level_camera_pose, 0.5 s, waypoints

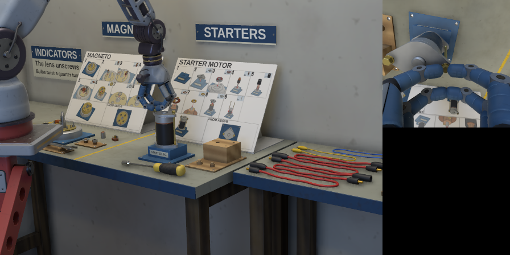R -120 423 1976, 5 99 9, -88 0 47, 5, tips 19 -11 130, 18 10 131, -18 6 130, -18 -6 130. Base. Camera 573, -1 24 97, 100 4 0
R470606744505599509412500547005t500500500i500500500m500500500r500500500 B500500500

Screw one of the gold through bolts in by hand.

R472606740511599501496500600000t500502499i500493497m500497498r500503498
